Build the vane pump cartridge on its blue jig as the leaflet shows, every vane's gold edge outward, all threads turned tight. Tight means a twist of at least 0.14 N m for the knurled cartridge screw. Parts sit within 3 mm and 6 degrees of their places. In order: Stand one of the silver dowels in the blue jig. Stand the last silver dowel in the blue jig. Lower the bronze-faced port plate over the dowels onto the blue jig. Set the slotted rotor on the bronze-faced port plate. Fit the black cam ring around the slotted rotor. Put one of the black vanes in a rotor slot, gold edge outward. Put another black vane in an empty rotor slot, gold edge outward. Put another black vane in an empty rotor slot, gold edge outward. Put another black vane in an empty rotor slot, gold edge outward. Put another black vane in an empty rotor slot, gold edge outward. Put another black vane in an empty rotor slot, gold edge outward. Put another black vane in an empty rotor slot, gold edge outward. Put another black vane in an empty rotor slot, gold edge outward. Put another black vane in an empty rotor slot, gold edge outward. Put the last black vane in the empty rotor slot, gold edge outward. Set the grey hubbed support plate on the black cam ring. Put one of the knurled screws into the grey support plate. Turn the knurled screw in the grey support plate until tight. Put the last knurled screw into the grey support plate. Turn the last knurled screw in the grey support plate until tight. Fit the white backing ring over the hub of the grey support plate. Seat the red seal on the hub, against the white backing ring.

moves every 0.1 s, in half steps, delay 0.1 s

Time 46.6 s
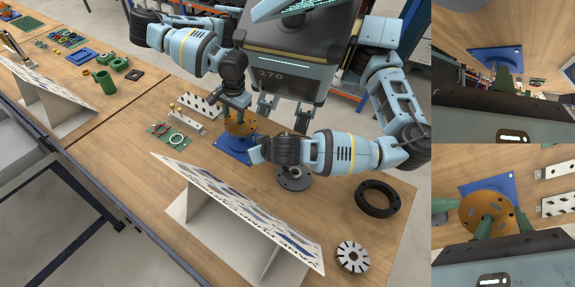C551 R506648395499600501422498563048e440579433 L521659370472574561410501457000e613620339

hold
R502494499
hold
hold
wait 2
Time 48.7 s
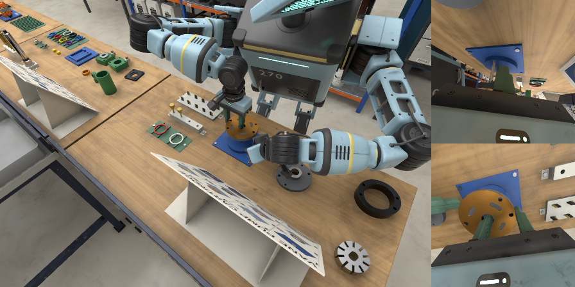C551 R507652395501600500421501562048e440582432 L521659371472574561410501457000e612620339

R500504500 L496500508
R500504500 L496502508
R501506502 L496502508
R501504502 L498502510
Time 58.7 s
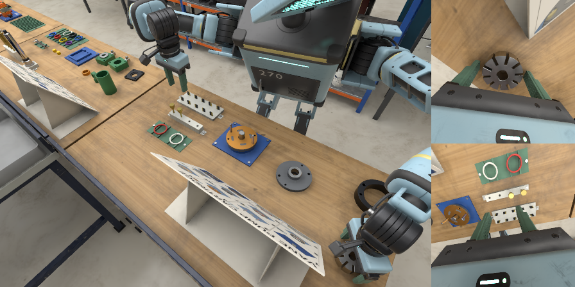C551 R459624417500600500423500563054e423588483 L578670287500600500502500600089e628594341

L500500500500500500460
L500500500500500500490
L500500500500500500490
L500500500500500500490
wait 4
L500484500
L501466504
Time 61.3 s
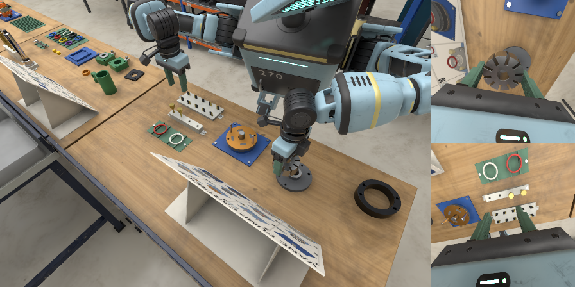C551 R459624417500600500423500563054e423588483 L540646349501600500570500571076e617577345

L438478581500532500500e429482515
L439478583501532502500e427484519
L440484584501530502500e427492519
L444494583500530500500e426494523
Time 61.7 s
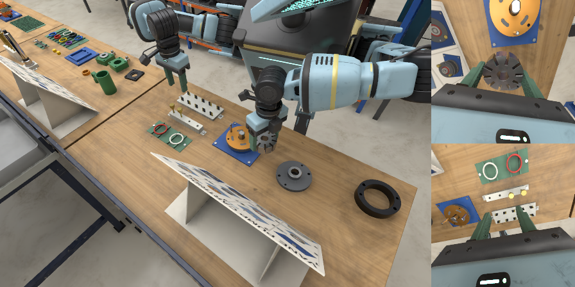C551 R459624417500600500423500563054e423588483 L528642365500600500584500555076e601573348

L446500585500532500500e424496527
L448506581500530500500e427502528
L459520563500522500500e440510522
L475530539501514502500e461516512
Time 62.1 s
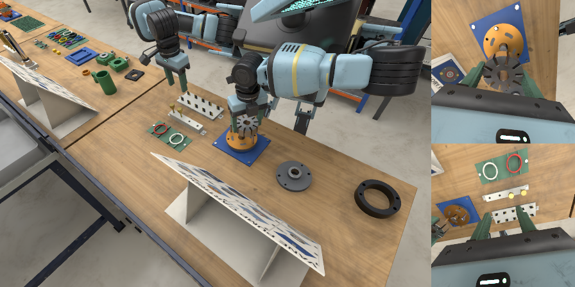C551 R459624417500600500423500563054e423588483 L516643383501600500594499534076e584573354

L490532519e480514504
L500526506
L500514500500500500500
hold
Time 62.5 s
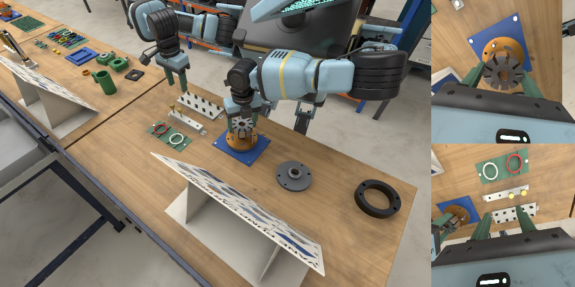C551 R459624417500600500423500563054e423588483 L512651388500600500596500528076e578576355

hold
L501494502
hold
hold
hold
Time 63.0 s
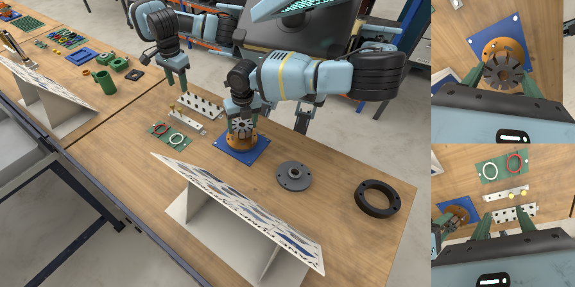C551 R459624417500600500423500563054e423588483 L512651388500600500596500528076e578577355

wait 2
L500498500
L500502503498500501500
L500504506496500501500
L500504506
L498504501
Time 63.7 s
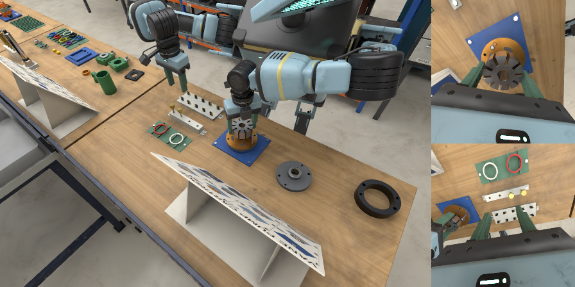C551 R459624417500600500423500563054e423588483 L512653389500600498596501528076e577577355

L500506500
L502506499
L503506500
L500506500
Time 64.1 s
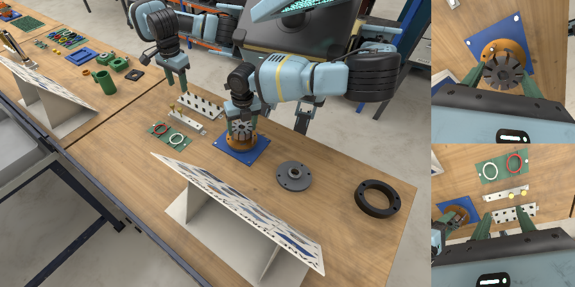C551 R459624417500600500423500563054e423588483 L512655389500600498596501528076e577578355

L501508502
L501508502
L501506502
L500506503
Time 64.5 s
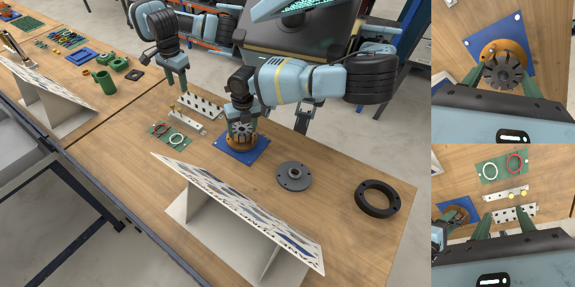C551 R459624417500600500423500563054e423588483 L512657389500600498596501528076e576579355

L500506503
L500506503
L500506503
L500506503
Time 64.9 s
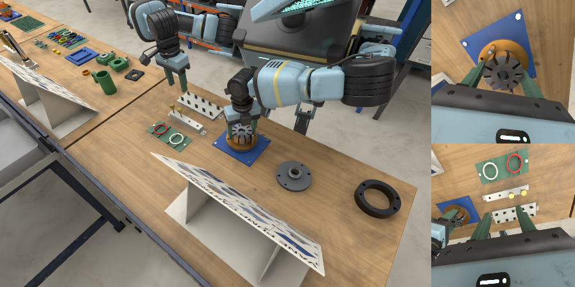C551 R459624417500600500423500563054e423588483 L512660389500600498596501528076e576580355

L500506503
L501504504
hold
L503502503500500500500
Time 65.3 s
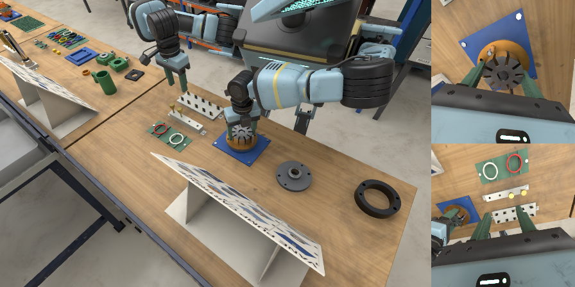C551 R459624417500600500423500563054e423588483 L512661389500600498596500528076e575581355

hold
hold
L500494500
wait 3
L500500500500500500516
hold
hold
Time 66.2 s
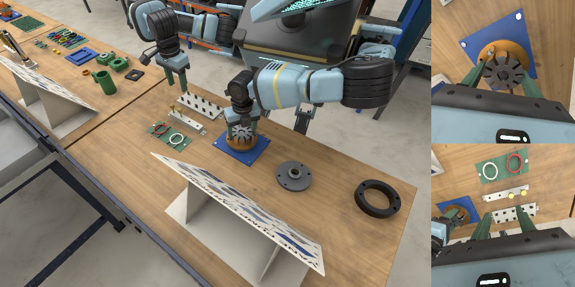C551 R459624417500600500423500563054e423588483 L512661389500600498596501528076e575581355

hold
hold
L501492502
L501478502
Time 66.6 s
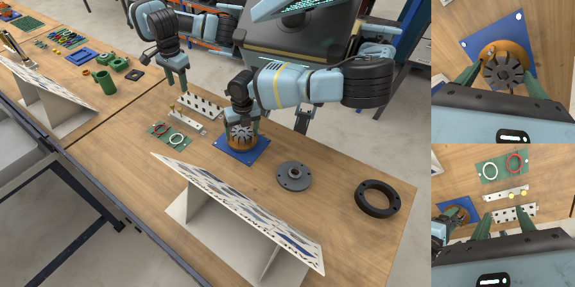C551 R459624417500600500423500563054e423588483 L512661389500600499596501528092e575581355

L503452500
L507430496500502500460
L530436483500512500460
L560458465502524499460
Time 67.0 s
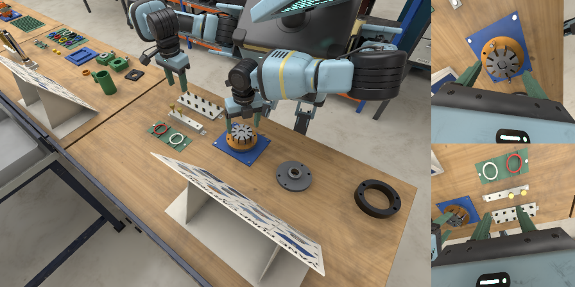C551 R459624417500600500423500563054e423588483 L514649388499600498597501526081e578576355

L582478452502532499460
L591490447502536499473
L594498447500538497500
L594506447499538498500e608514477
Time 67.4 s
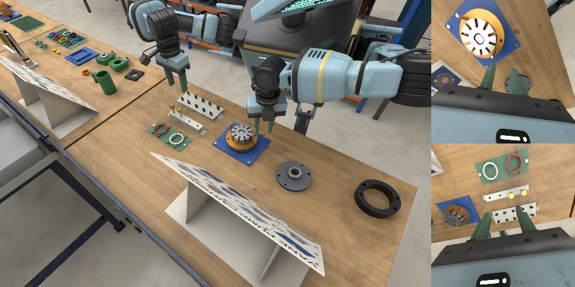C551 R459624417500600500423501563054e423588483 L532645378499600500600501502032e597575348

L596510446499538498500e612516484
L596510446500538497500
L596512446500538497500
L594514447502538499500
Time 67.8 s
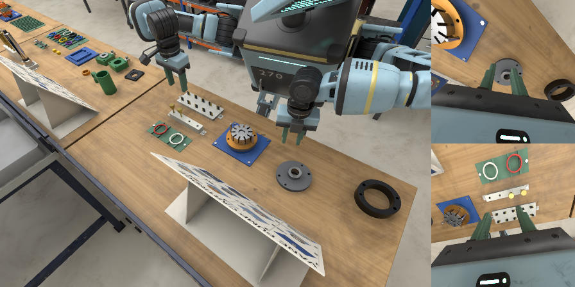C551 R459624417500600500423501563054e423588484 L552647366500600499596500473032e621580344

L593512446502536499500
L593512446500536497500e607532525
L594512447499538498500e602532534
L594510447499538498500e597532541
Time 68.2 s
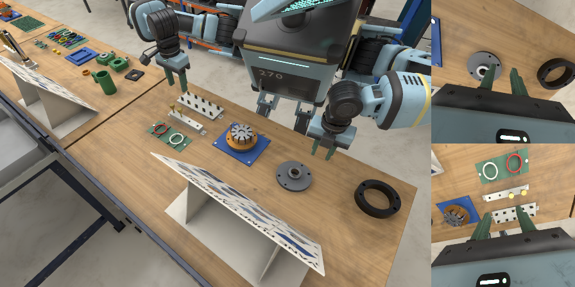C551 R459624417500600500423501563054e423588484 L571650356500600500587500451032e646588347

L594510444500538497500e590534545
L594512444502538499500e584536550
L584520451500534500500
L570528459499530498500
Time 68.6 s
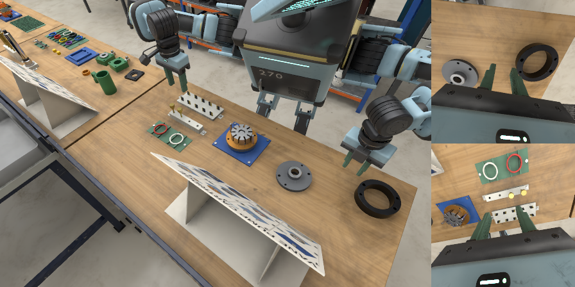C551 R459625417500600500423501563054e423588484 L594653343500600501568501426032e667596357

L546534474499520498500
L521536488499510498500
L505526496
L499510498500500500500
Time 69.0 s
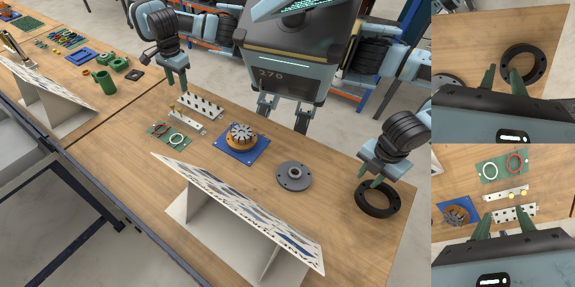C551 R459624417500600500423500563054e423588484 L602660338500600500558500418032e674601362

hold
hold
hold
R508508494499510496460 L500510500500498500500
R520518486500520487460 L502522499
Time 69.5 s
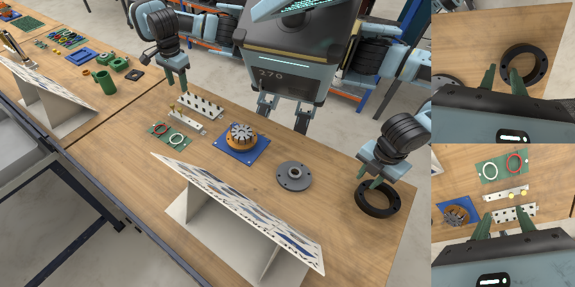C551 R459624417500600500423500563054e423588483 L602661338500600500558500419032e674602362

R536532475499536474460 L502530499500498500500
R552546462500554463464 L499532498500498500500
R564558452505568454500 L499532498
R571564445512574446500e494524484 L500526500
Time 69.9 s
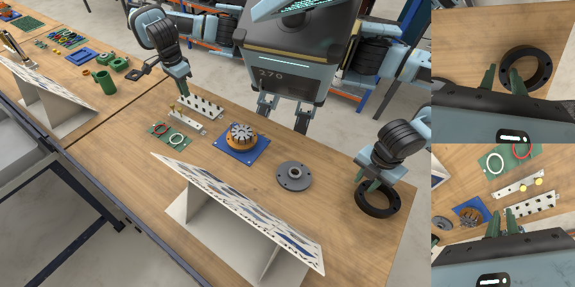C551 R466631412518598497443512581007e422591481 L602667338500600500559500419032e674603362

R573564444518574443500 L500514500
R571560445522570442500 L501504502500500500468
R559554455524556451500
R544548466520540462500 L500500500
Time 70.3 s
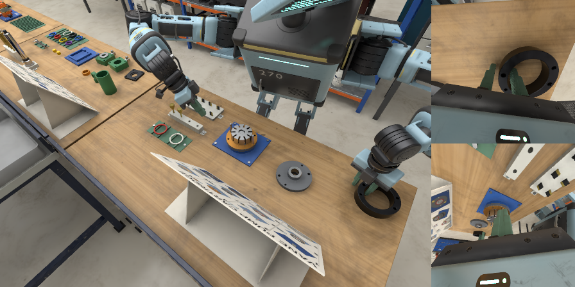C551 R480643401548587491492514599000e421597476 L602670338501600500559500420032e674604361

R532546479512522477500
R525544489505510491500
R525536495
R523524496e502498480
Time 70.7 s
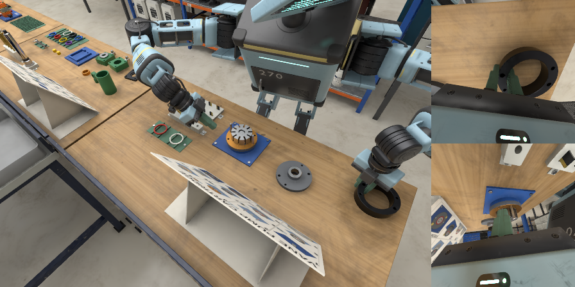C551 R489655395565575487520499598000e421603471 L603670338500600501559500420018e674604362

R514512498 Le499496498
hold
hold
hold
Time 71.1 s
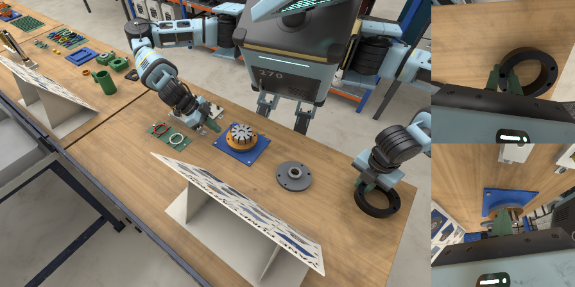C551 R493658394565575487520499598000e421602468 L603670338500600501559500420018e674604362

L498484501
L496468501499502498500
L487442503497516500500
L472418510496536498500
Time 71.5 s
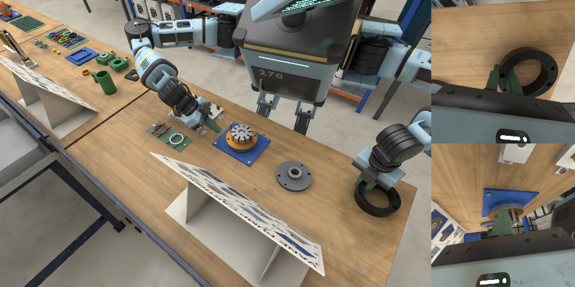C551 R493658394565575487520499598000e421602468 L602669338500600502559502420018e674603362

L453420521496562498500e465466474
L437438527496584498500e453458466
L430456532497594497500e441462461
R500500500 L430466532497592497500e438472461
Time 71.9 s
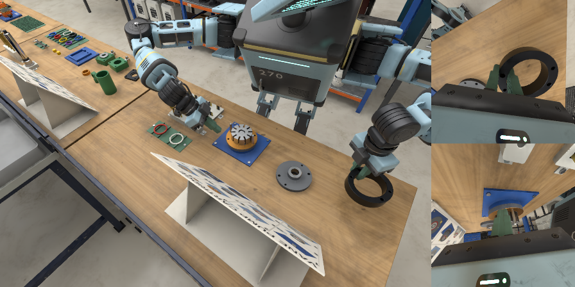C551 R493658394565575487520499598000e421602468 L595655341499600502528502404018e668597357

L430472532497592500500e436476465
L429474531497592500500e433474467
L428474532497594503500e429476471
L428476532497592503500e431480474
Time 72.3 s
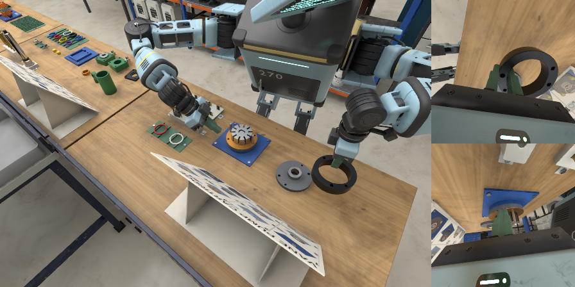C551 R493658394565575487520499598000e421602468 L578649349501600502450502413018e653592349

L430476532497592503500e429482478
L429476531498592501500e426482481
L429476531498592501500e425484485
L428476532500592503500e427488488
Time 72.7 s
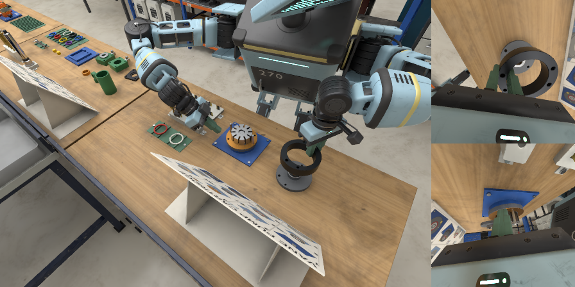C551 R493658394565575487520499598000e421602468 L562645356502600501406502467018e636588344

L428474532501592504500e430492491
L432478531501588504500e431494495
L444490526500576503500e442502496
L457504520500558503500e456508498
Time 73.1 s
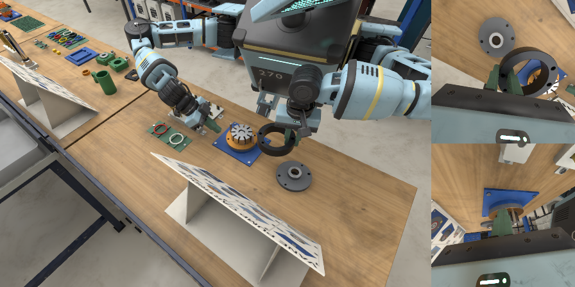C551 R493658394565575487520500598000e421602468 L548641362502600501404502528018e619586342

L475516511501532504500e479514497
L490520506501512504500e495514497
L500512503e502508499
L500500503503500503500e509504498
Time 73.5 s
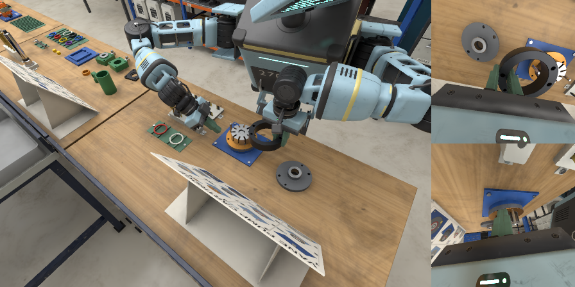C551 R493658394565575487520499598000e421602468 L541645366502600499421502561018e611588341

Le509504498
L500494500504500505500
L500492500
hold
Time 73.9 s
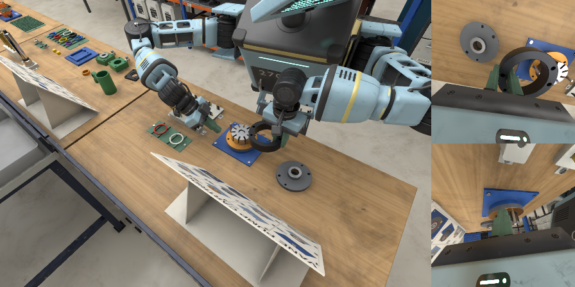C551 R493658394565575487520500598000e421602468 L541646366501600499421501561018e612590341

hold
L498494501503500503500
hold
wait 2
L495484507
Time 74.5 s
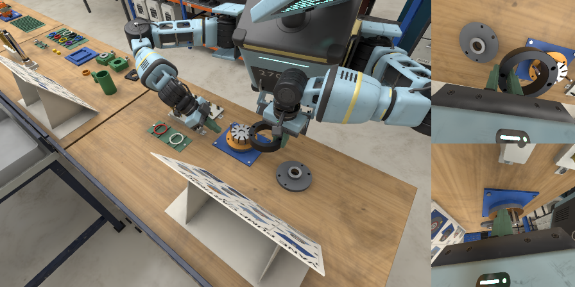C551 R493658394565575487520499598000e421602468 L541646366501600500421501561018e612590341

L488476513
L466474528e461480509
L446480545e438480513
L434484555e423484517
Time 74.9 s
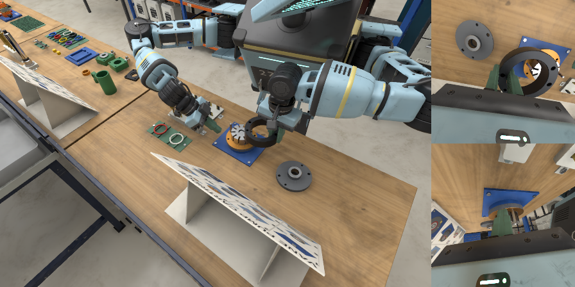C551 R493658394565575487520499598000e421602468 L536643370501600500421501561018e608588342

L437490556e425492519
L449502545e440498516
L466516531504502505500e459508511
L482522515
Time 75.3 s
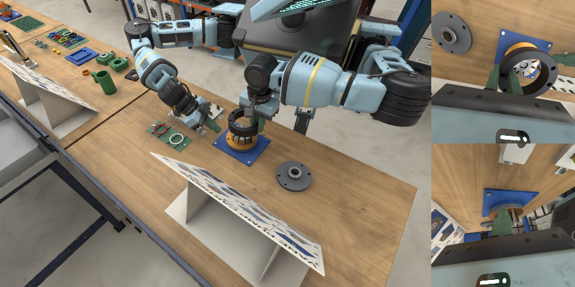C551 R493658394565575487520500598000e421602468 L523643380501600500421501561018e592585346

L494518508
L500508503
hold
hold
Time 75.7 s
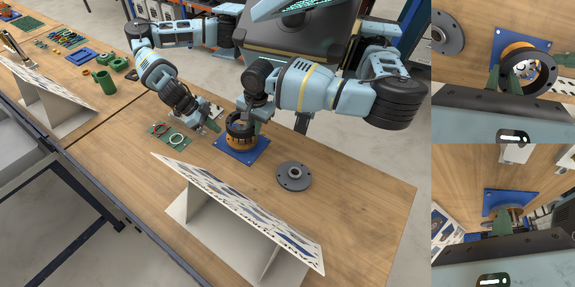C551 R493658394565575487520499598000e421602468 L522648382501600500421500561018e589588346

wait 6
R503500500 L498496501
R504502499 L496500501502498506500
R509504498 L497502503504498507500
R509504498 L500502500
R510504499 L500504500
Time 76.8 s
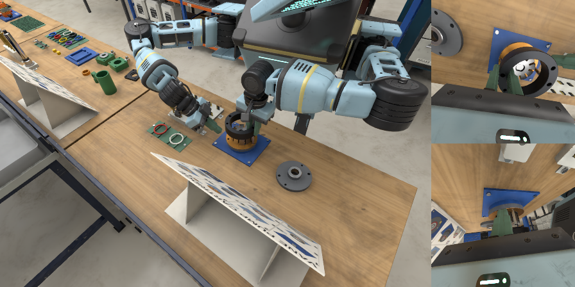C551 R494659394565575487520500598000e421602467 L521649382499600501421498561018e589589346

R510504499 L498504501
R510504499 L500504503
R510504499 L500504503
R512504498 L500504500
